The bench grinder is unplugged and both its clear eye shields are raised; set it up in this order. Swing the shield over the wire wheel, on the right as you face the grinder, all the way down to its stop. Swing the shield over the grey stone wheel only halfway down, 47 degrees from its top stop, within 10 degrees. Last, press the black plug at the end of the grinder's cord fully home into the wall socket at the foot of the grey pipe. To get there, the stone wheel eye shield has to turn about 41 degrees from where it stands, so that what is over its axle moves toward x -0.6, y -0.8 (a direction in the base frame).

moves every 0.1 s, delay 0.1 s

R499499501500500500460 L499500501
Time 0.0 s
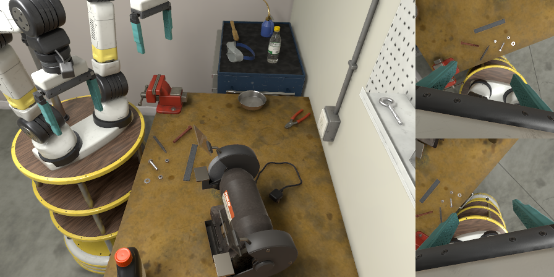C543 R416625399500600500437500422110e348587446 L456614480500600500437500422110e402586537

R502500498499500500460
R508501495497500499460
R518502488495500498460
R530504480491500496460
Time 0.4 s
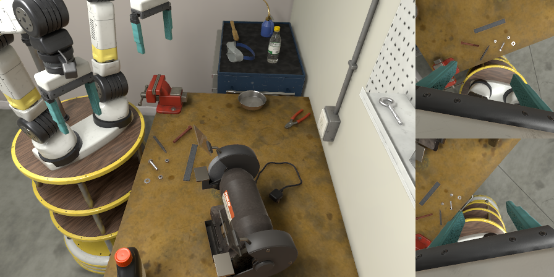C543 R419626397501600497437498422074e349588445 L456615480500600500437500422110e402586537

R539506474489500495460
R544505470487500495460 L499499501
R546505468486499495460
R547505469486499494468
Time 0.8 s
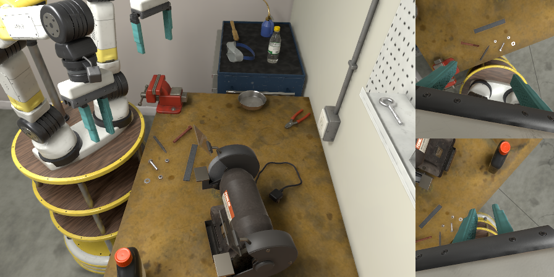C543 R436628384507598481437489423030e358590441 L456614480500600500437500422110e402586537

R546505469486500494500
R546505468486500494500
R547504468486499494500
R547504468485499494500
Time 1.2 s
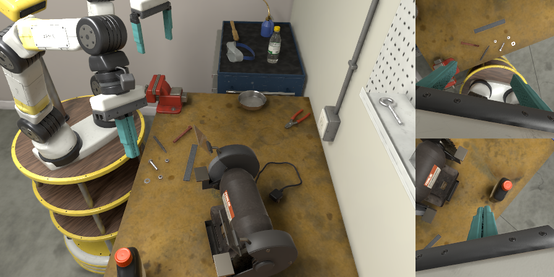C543 R457631371514591462436479426000e371594437 L456614480500600500437500422110e402586537

R546504468485500494500
R546503469486500494500
R546503468486500494500
R546504468485500494500
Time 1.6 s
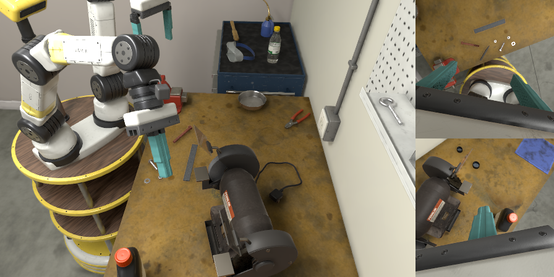C543 R477633357521581445434470431000e386601434 L456614480500600500437500422110e402586537

R546503468485499494500
R547503469486499494500
R544505470486500494500
R542508472486500494500
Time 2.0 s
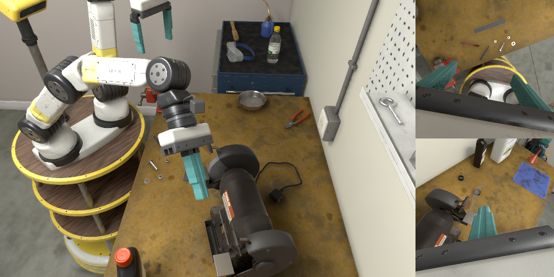C543 R498635343527566430432462438000e403615430 L456614480500600500437500422110e402586537

R535512479488500495500
R525519487493500497500
R515519494
R507516498
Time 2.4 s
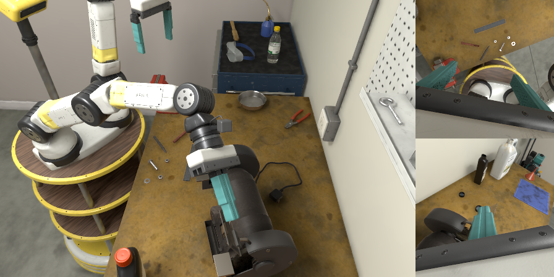C543 R512642335530555422430457443000e416632427 L456614480500600500437500422110e401586537

R502511500
hold
hold
hold
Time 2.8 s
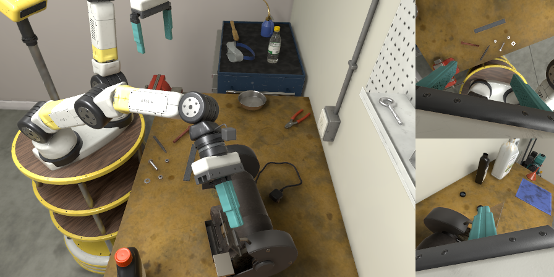C543 R514645335530554422430457443000e418634427 L456614480500600500437500422110e401586537

hold
R495502501499499500500
R491504501
R486503500
R483506498
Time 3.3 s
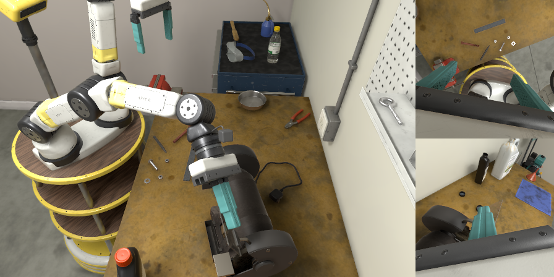C543 R512647335531554421430457443000e414628428 L456614480500600500437500422110e402586537

R481509497
R480512497
R482515498
R485518498
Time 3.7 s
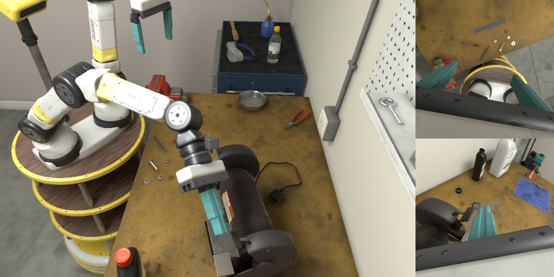C543 R504651333531554422430457443000e407619430 L456614480500600500437500422110e402586537

R489519499
R493521500
R497520500
R500519501
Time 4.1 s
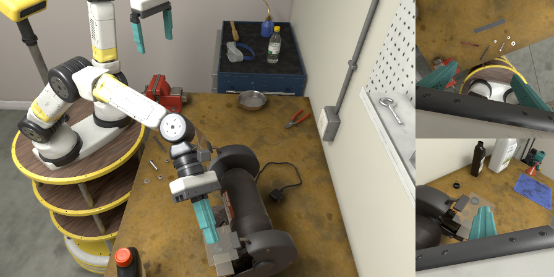C543 R501660333531554422430457443000e404615432 L456614480500600500437500422110e402586537

R500515501
R501510501
hold
R500504501
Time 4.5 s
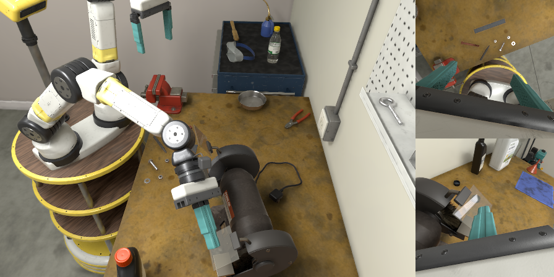C543 R501665333531553421430457443000e406616433 L456614480500600500437500422110e402586537

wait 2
R501498503
R502491507502499501500
R504477515504497501500
R504466522505497501500
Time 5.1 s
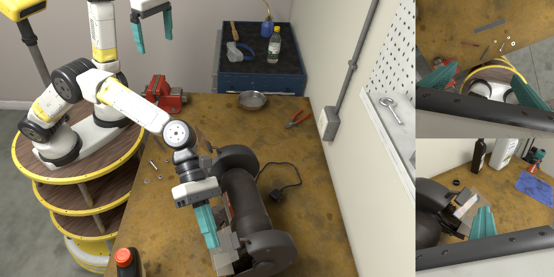C543 R502664334531554422431457442000e406616432 L456614480500600500437500422110e402586537

R503462531506496501500
R502466540507495502500
R499473547507495502500
R497482552507495502500
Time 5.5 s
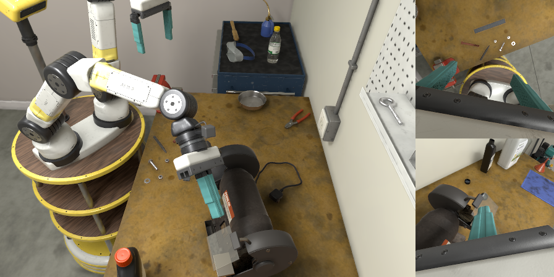C543 R504649347534562429435461435000e401612434 L456614480500600500437500422110e402586537

R495489555507495502500
R493494555507496502500
R493497555507496502500
R493497556506496502500
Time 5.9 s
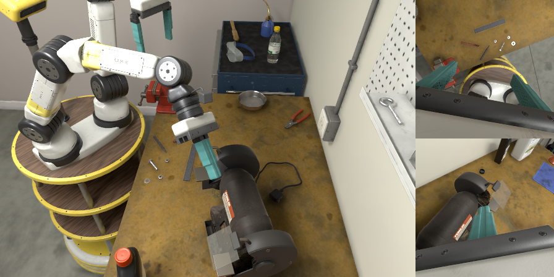C543 R502644370537569438441466427000e394603441 L456614480500600500437500422110e402586537

R491498555506496502500
R490500554507496502500
R490504549506496502500
R489506543505496502500
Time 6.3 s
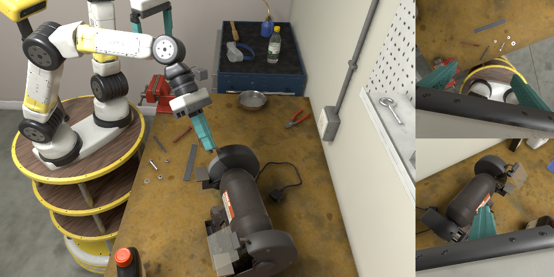C543 R499643394539576447447472420000e387597448 L456614480500600500437500422110e402586537

R491506531504497501500
R493504518
R496502508
R498500503501500500500
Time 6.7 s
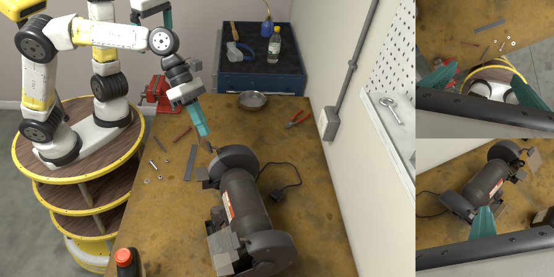C543 R496646408540579453451475417000e381594451 L456614480500600500437500422110e402586537

hold
hold
R498499500
hold
R497498500
